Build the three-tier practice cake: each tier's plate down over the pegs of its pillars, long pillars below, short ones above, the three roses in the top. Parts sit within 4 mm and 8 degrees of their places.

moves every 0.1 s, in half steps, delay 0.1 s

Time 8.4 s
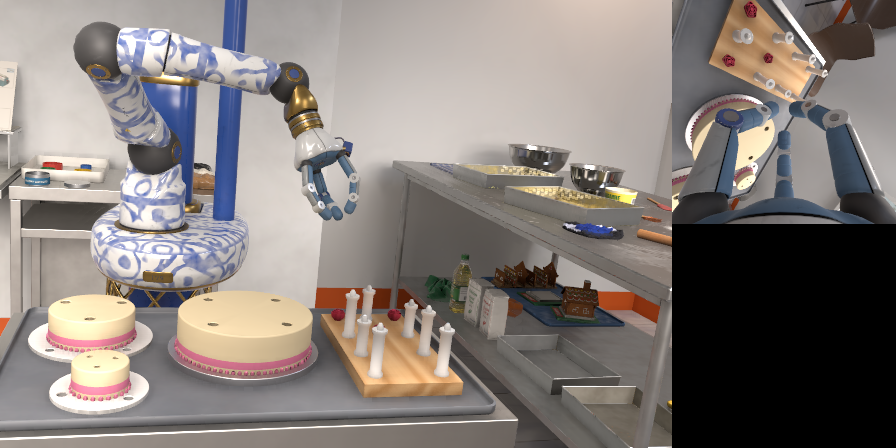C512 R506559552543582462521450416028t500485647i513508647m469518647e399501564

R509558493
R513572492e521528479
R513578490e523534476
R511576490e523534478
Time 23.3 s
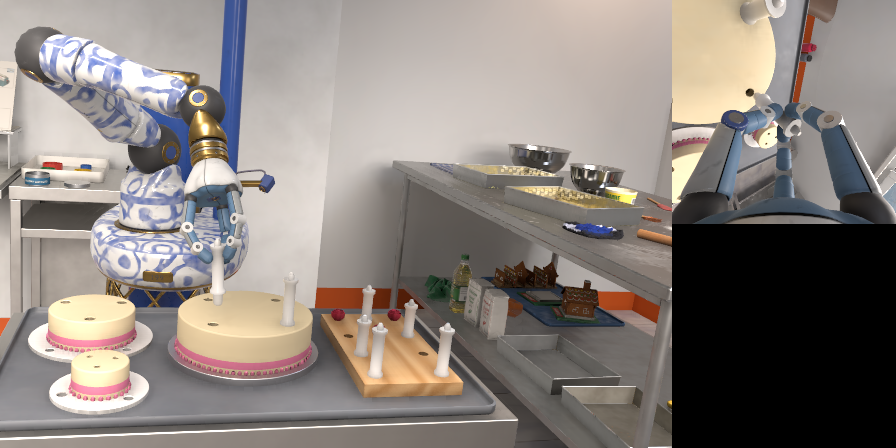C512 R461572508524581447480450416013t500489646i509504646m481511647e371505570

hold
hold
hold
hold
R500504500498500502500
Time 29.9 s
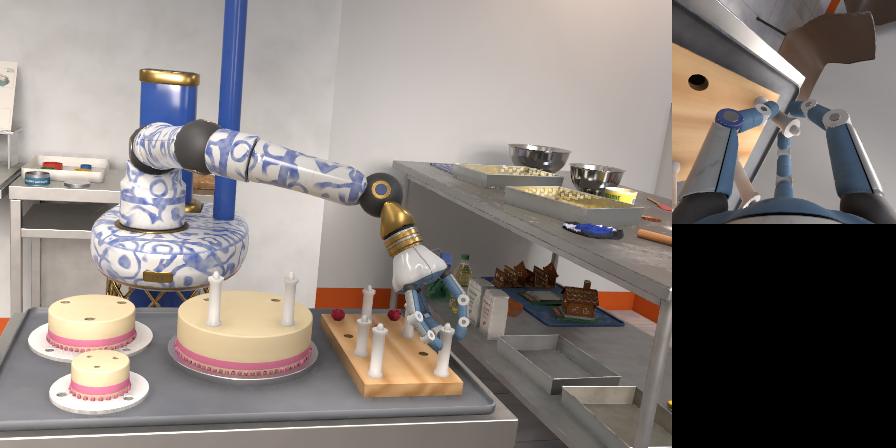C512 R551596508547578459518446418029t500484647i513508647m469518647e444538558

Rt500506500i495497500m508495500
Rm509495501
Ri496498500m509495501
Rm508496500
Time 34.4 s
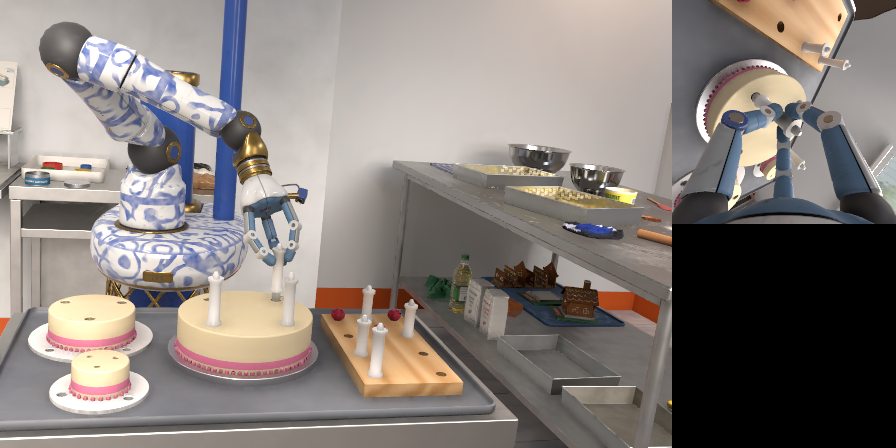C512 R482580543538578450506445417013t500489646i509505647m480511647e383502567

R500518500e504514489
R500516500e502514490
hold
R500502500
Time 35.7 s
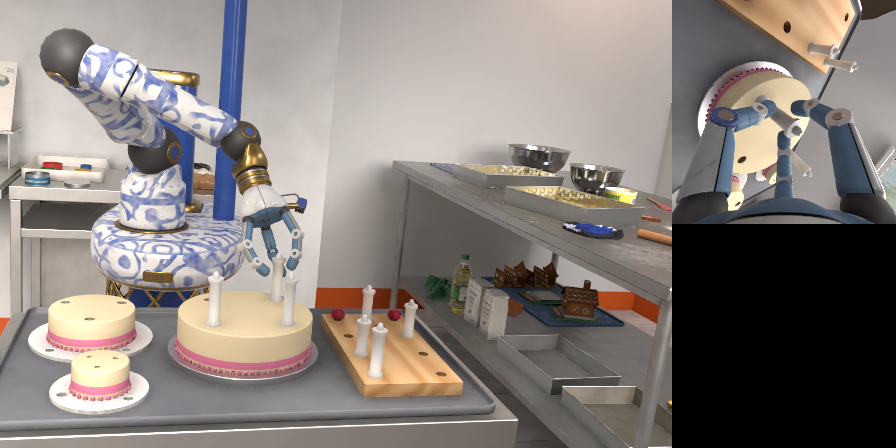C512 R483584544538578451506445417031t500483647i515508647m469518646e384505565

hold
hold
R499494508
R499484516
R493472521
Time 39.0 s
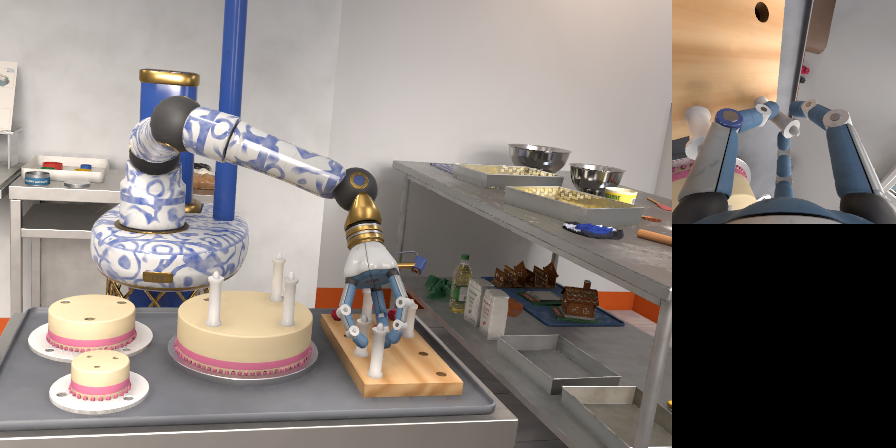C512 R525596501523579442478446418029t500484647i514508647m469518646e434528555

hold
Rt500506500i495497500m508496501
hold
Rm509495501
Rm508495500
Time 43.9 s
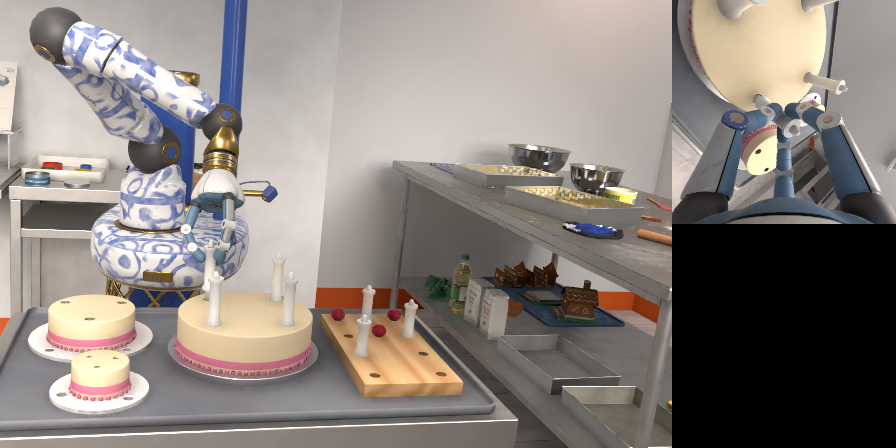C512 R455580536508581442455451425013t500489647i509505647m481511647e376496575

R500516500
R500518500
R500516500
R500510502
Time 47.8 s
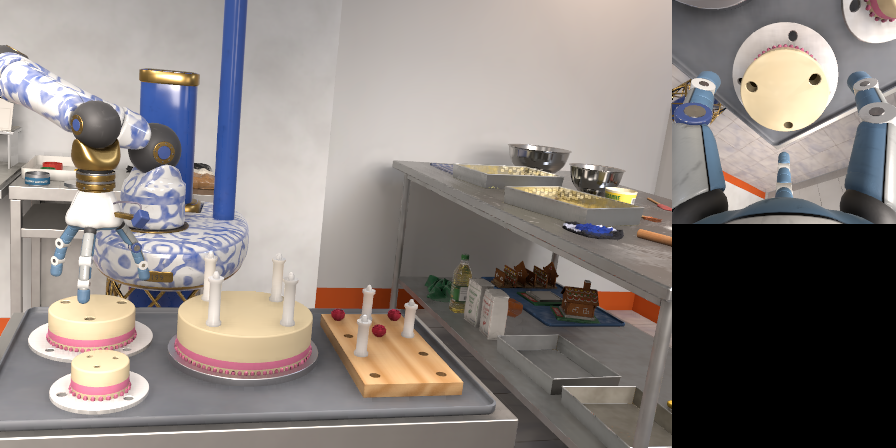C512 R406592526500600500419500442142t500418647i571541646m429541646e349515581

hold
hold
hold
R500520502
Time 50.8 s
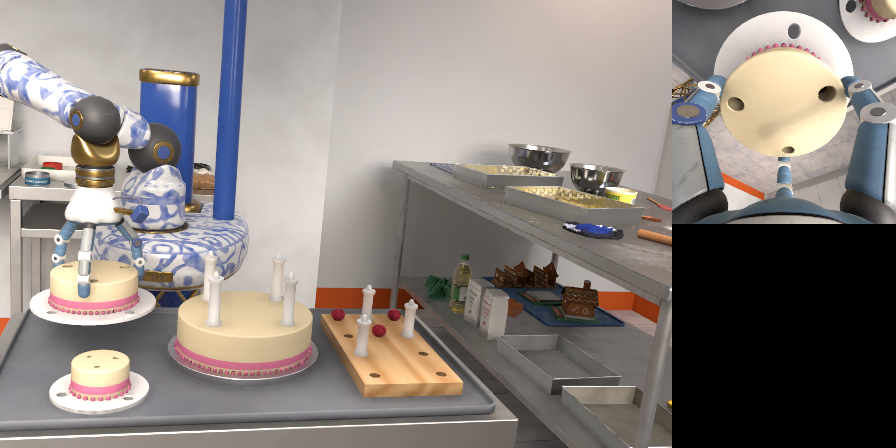C512 R408584527501600499419500442130t500426647i563536647m438536647e350510584

R543402505
R562416509
R578436510
R593458512502500502500
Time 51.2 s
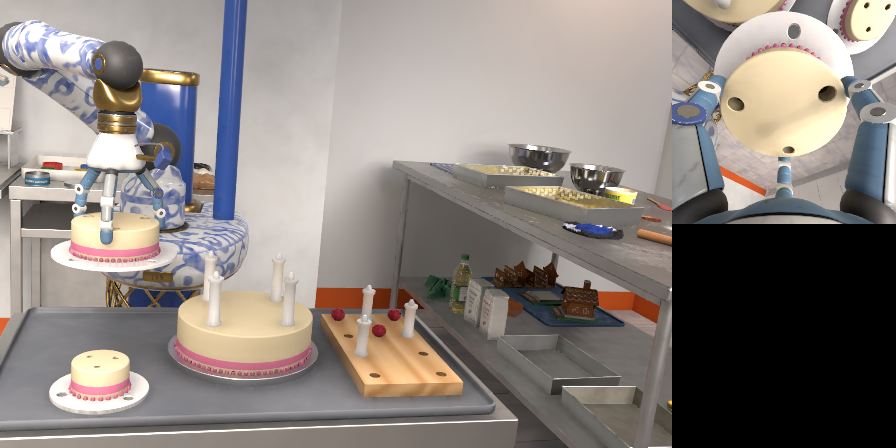C512 R417566528501600499419500442130t500426647i563536647m438536647e357503583

R601478513e565488460
R605492512
R603498512
R590498508
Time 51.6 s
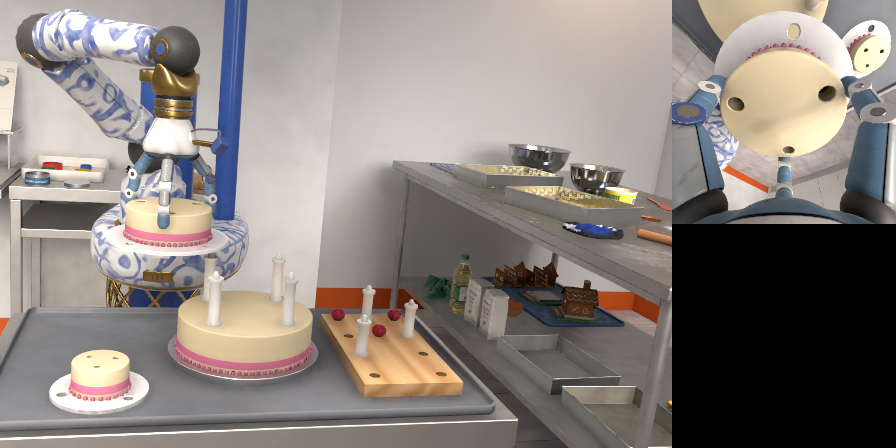C512 R438560530499600500419499442130t500426647i563536647m438536647e371499575

R567498504
R540498500
Rm515490502
R502498500
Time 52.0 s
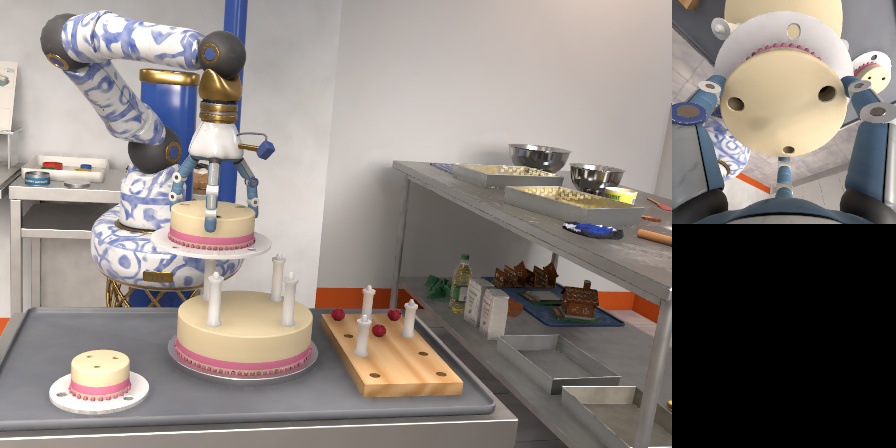C512 R454561531500600500419500442130t500426647i563536647m438536647e383498570

hold
hold
R523500490
R546504481498500498500
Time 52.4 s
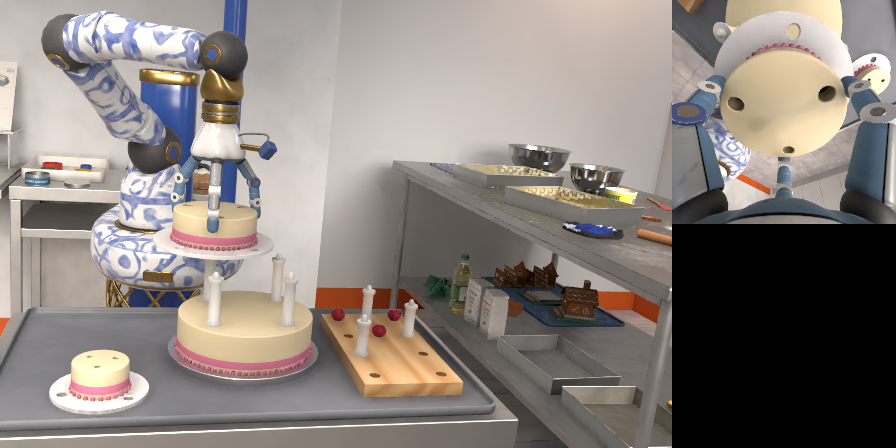C512 R455561531500600500419500442130t500426647i563536647m438536647e385499569

R563508474
R565508474
R549512478
R528516487
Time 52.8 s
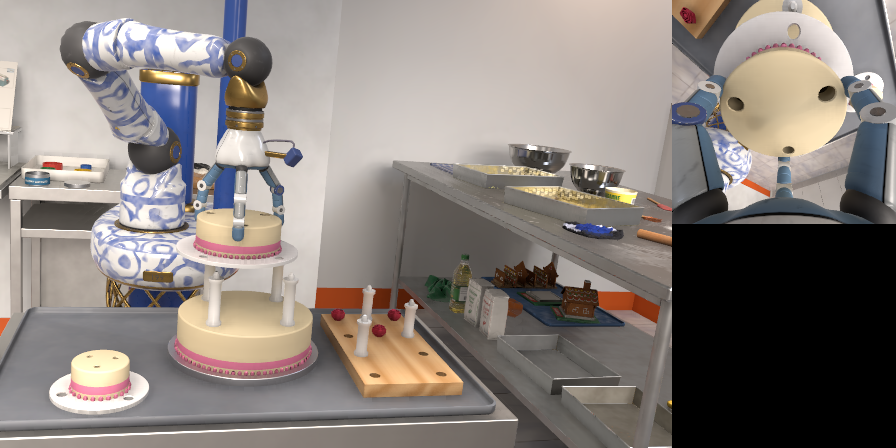C512 R468563525500600499419500442130t500426647i563536647m438536647e397502563

R510514496
R502510500
R500508500
R500508500
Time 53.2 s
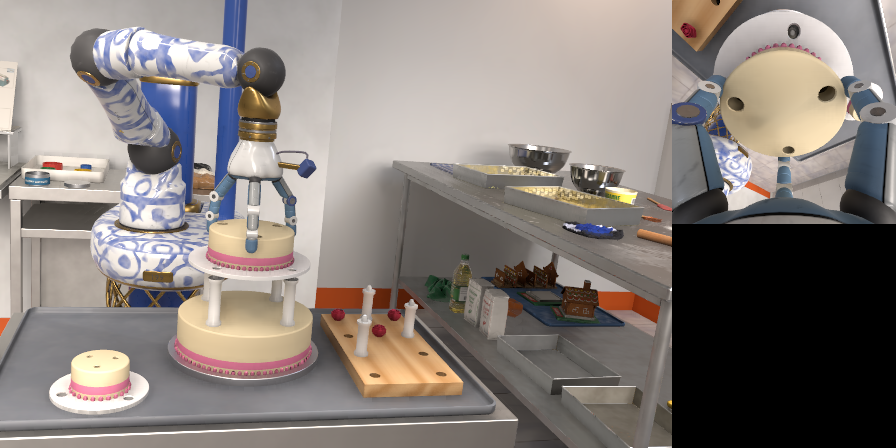C512 R470566524501600499419500442130t500426647i563536647m438536647e398504562

R500508500
R500506500
hold
hold
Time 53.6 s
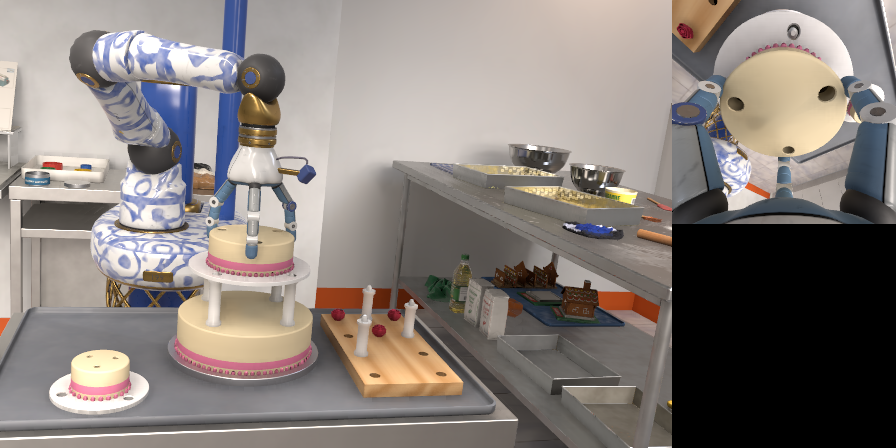C512 R470568524501600499419500442130t500426647i563536647m438536647e398504562

R500500502t500508502i488493502m511492502
Rt500503501i496498501m504497501
R498500500t500499500i501500500m499500500
Rt500499500i501501500m499501500
R500500500t500499500i502501500m499501500
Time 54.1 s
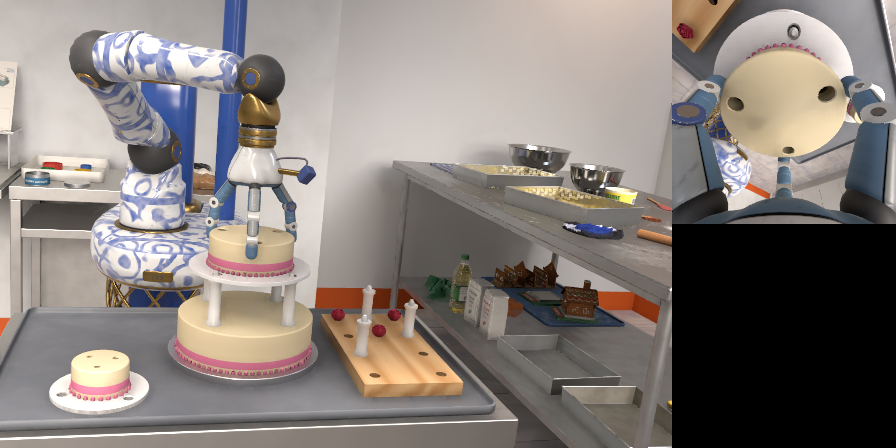C512 R470568524501600499419500442133t500424647i564537647m436537647e398504562

Rt500498500m498501500
Rt500495500i505503500m495503500
Rt500495500m495503500
Ri504502500m496502500
hold
R500496500
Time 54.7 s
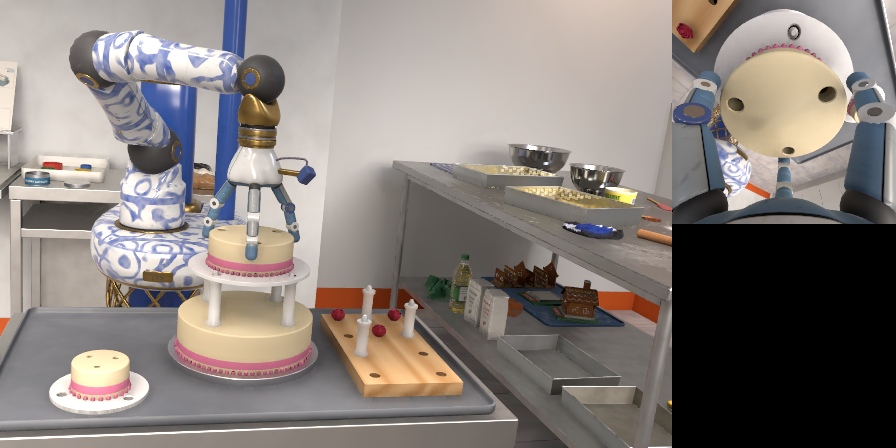C512 R470568524501600499419500442142t500418647i571541647m429541647e398504562

R500480500
R500462500
R500456500
R500458500
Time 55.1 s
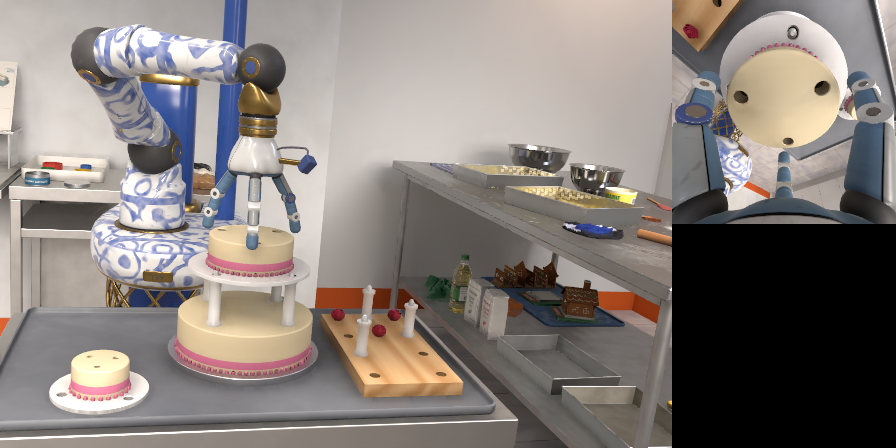C512 R470563524501600499419500442142t500418647i571541647m429541647e398503563

R498474500
R500490500
R500498500
hold
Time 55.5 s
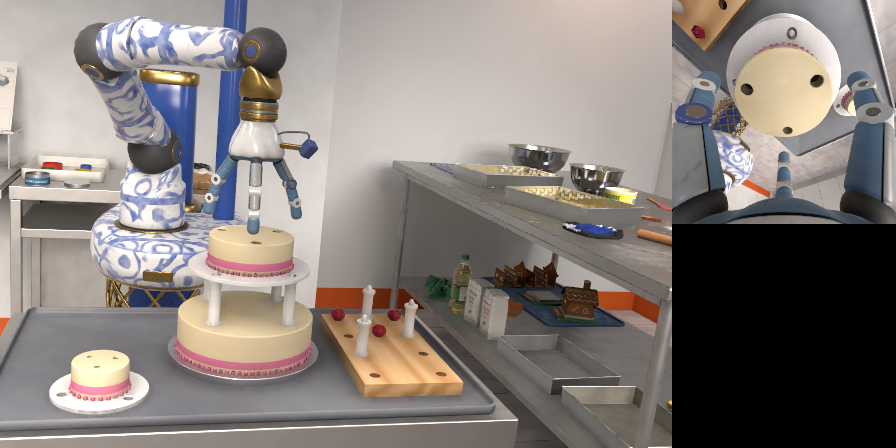C512 R470558524501600499419500442142t500418647i571541647m429541647e399501564

Rt500496498i503502498m498501499
Rt500502501i494497503m507496503
Rt500511504i492496503
Rt500511504m508496503
Rt500511504i492495503m508496503
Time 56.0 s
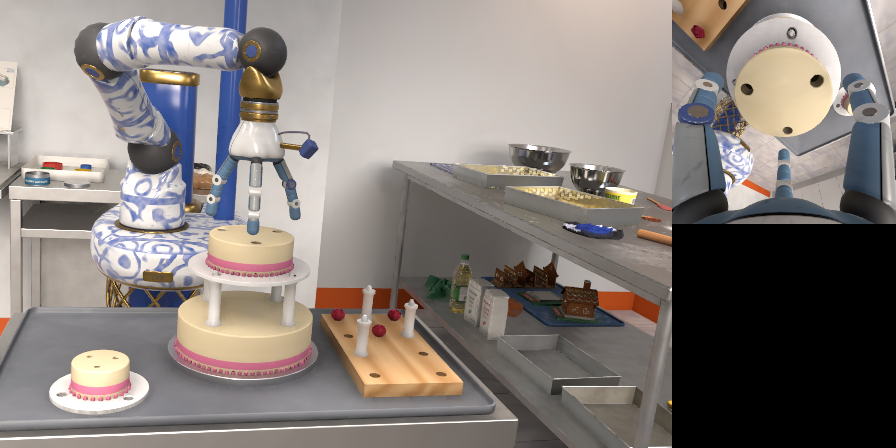C512 R470558524501600499419500442134t500425650i565538649m435537649e399501564

Rt500511503i492495502m508496502
Rt500511503i492495502m508495502
Rt500511503i492495502m508495502
Rt500511502i492495502m508495502
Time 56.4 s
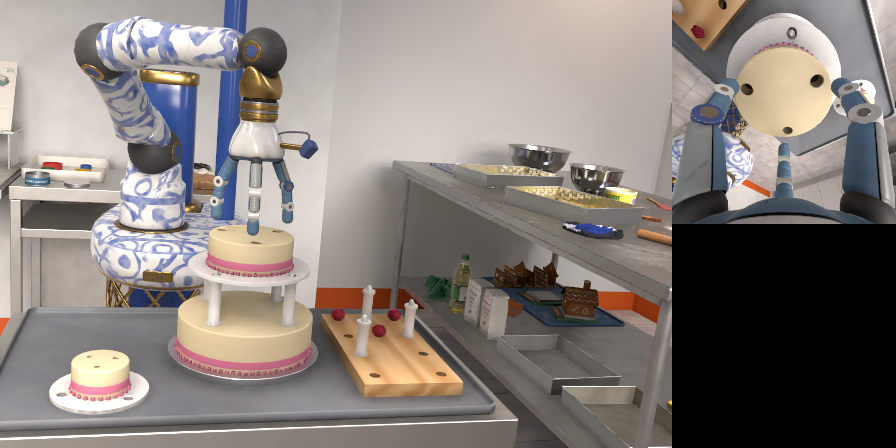C512 R470558524501600499419500442114t500437653i557533651m444533651e399501564

Rt500511501i492495501m507496501
Rt500511501i492496501
Rt500511501i492496501m503498500
Rt500511500i492496500m503498500
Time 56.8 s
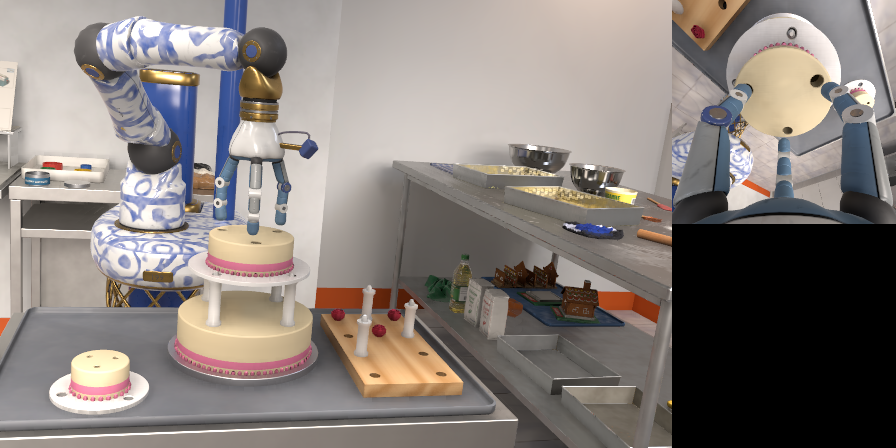C512 R470558524501600499419500442089t500452655i546527653m451528653e399501564

R500498502t500512500i492495501
R510488513t500512499i492495500m502499500
R522478523498498500500t500512499i492495500m502499500
R527484528494488499500t500508498i492495499
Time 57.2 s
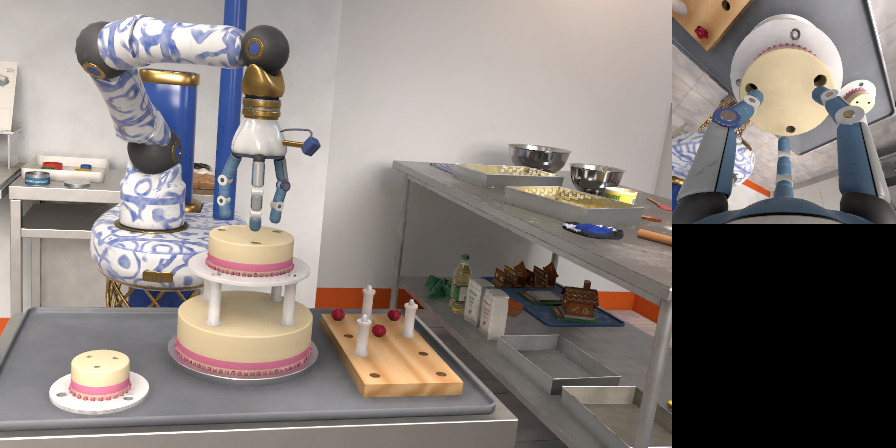C512 R472556526501600498419500441072t500466655i538522654m454527653e400500564

R525496531489476496500t500506498i492495499
R523502529487470496500t500504498i492496499m501499499e488498504
R525504529485466496500t500505498i492496499
R527508530485466494500t500505498i492496499m502499500
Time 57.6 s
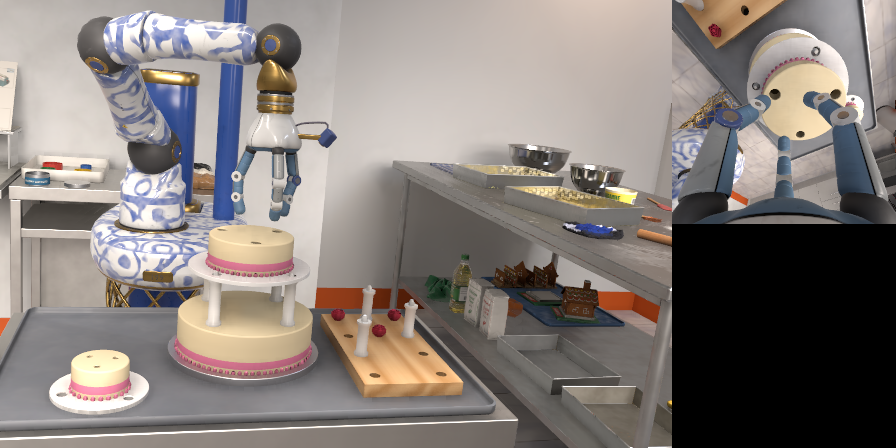C512 R478556533504599489433495426056t500475652i527516652m456526652e399498566

R528510534487466494500t500505497i493495498m503499499
R530510538487466494500t500505498i493495498
R534512539485466496500t500505497i494496498m502499499
R534514539485466496500t500505497i495497498m502498499
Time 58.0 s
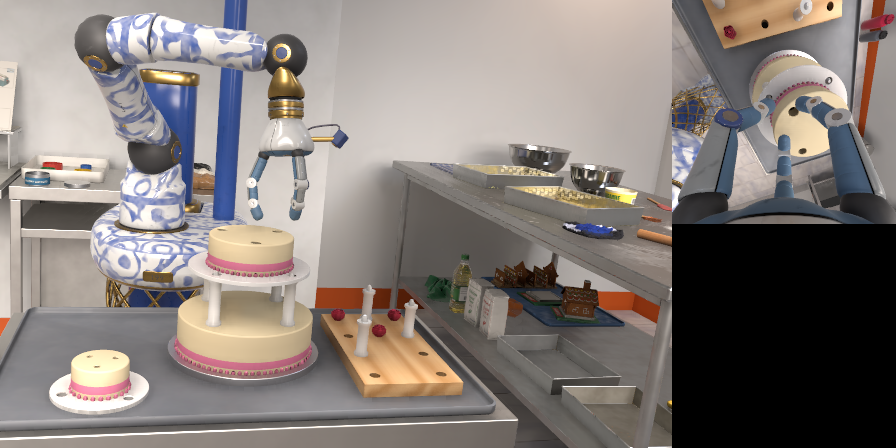C512 R486558540512597480454487412043t500481649i519511650m459524651e399497567

R535516541487466494500m503498499
R535514541487466494500i498499498m503498499
R535514541485466494500i498499498m503498499
R537516541485466494500i498499498m503498499
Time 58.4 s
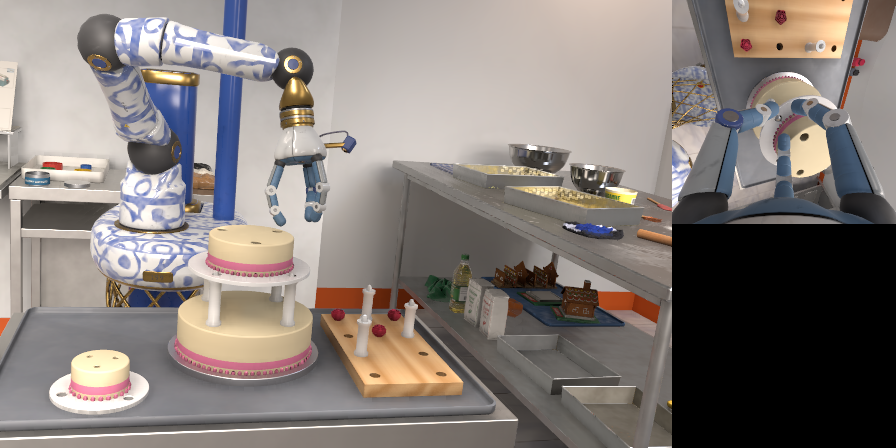C512 R494561549521594473478478405035t500485647i515509648m462522650e400497567

R534514539487466494500i498499499m503498499
R534514539487466494500
R534516539485466494500m502499499
R532518536485466496500m502499499
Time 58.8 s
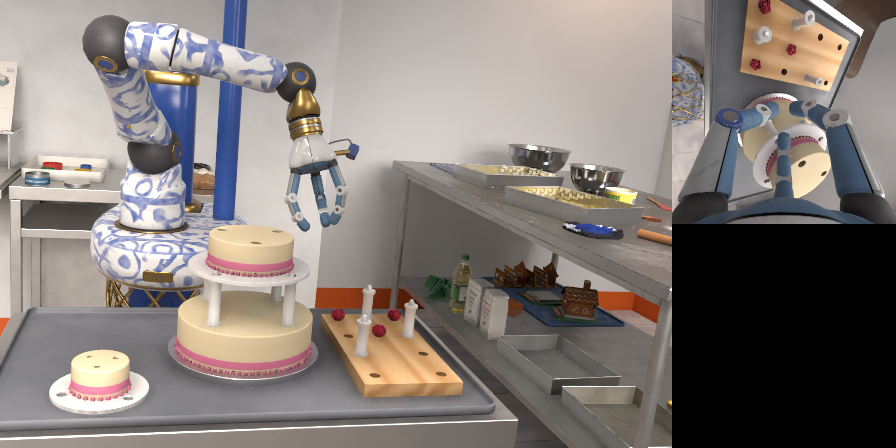C512 R501564556531590470499469405032t500485646i514508647m464520649e402497566

R530518534487466496500m502499499e510514488
R527522530487466494500m502499499
R526524526485466494500m502499499
R524526525485466494500m502499499
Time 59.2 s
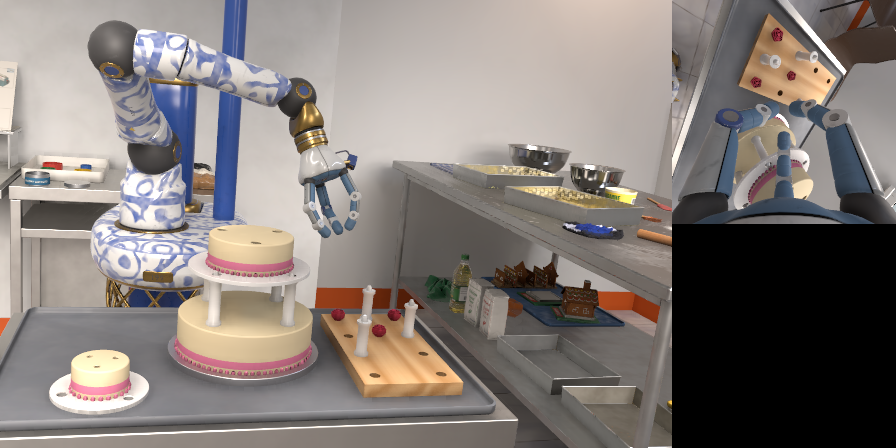C512 R508569563541586469522458412030t500485646i514508647m467519648e404500565

R524532523487470496500m502499499
R530556524493482497500e536526482
R534578523e555536479
R526574514e548534482
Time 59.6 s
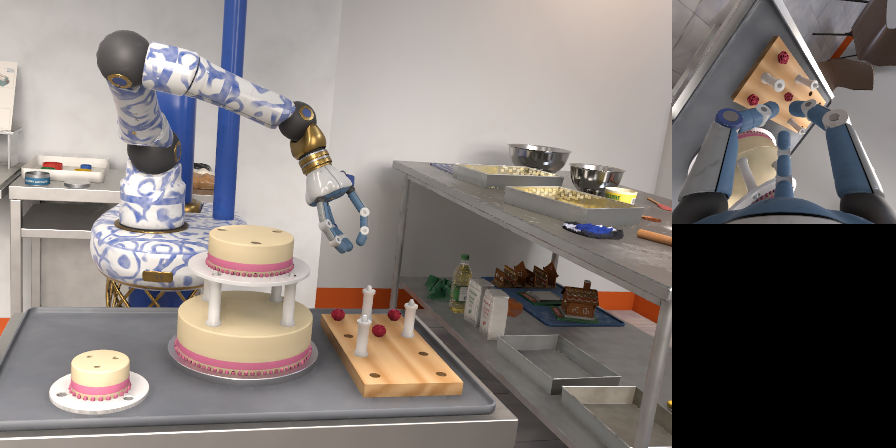C512 R516581569548583471536451420029t500485646i514508647m469518647e413505561

R513554504e528528487
R502526500e511516492
R500508500
hold
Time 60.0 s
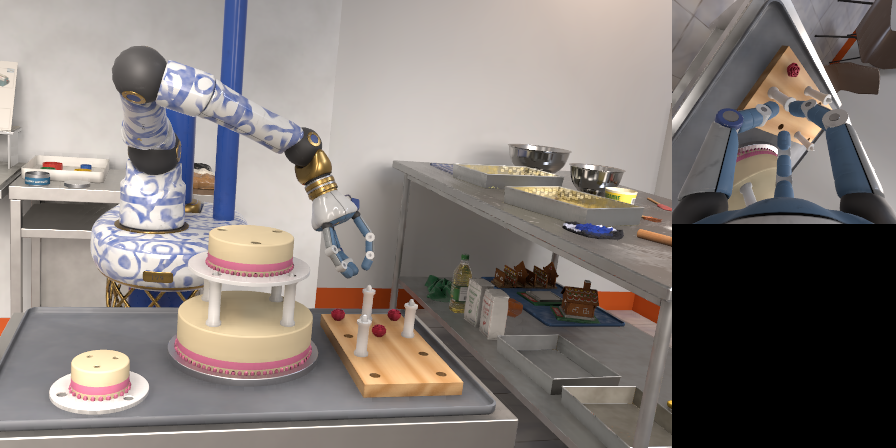C512 R517589569548582471535451420029t500485646i514508647m469518647e417509559

hold
R511514494
R523528490
R526534488
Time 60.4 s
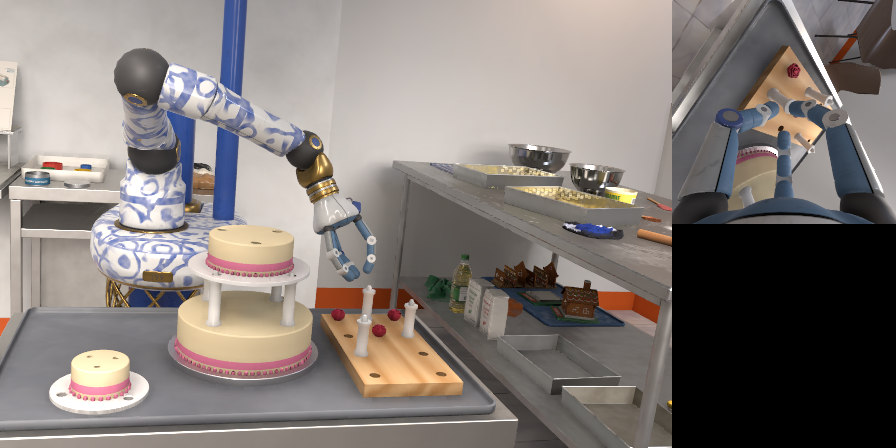C512 R520592568548583471535451420029t500485646i514508647m469518647e419511558

R521532489
R517528489
R513524490e515522494
R508520489e507520493
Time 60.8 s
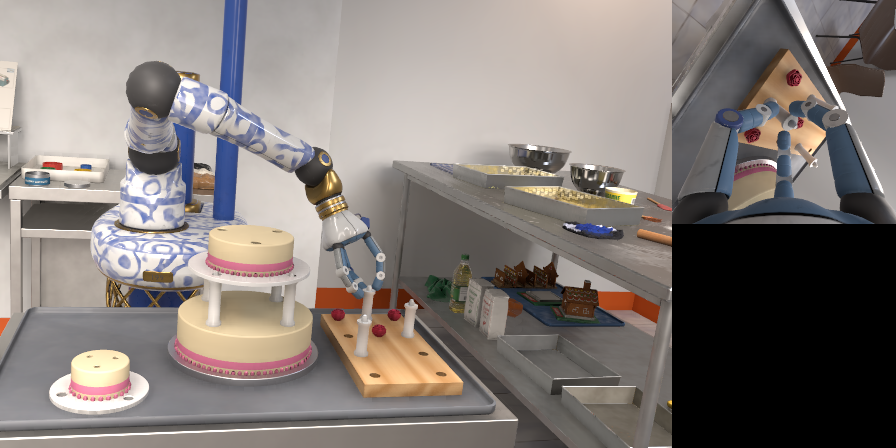C512 R524598566548583471535451420029t500485646i514508647m469518647e424516557

R504516487e503516493
R503508491
hold
hold
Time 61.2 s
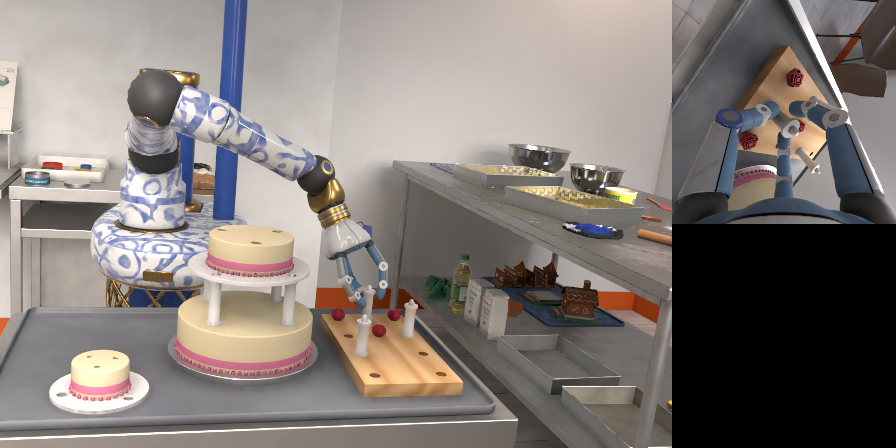C512 R525601564548583471535451420029t500485646i514508647m469518647e424518556

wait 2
Rt500504500i497498500m503498501
hold
Rt500505500i497498500m503498501
Ri497498499m504498500
Rm505497500
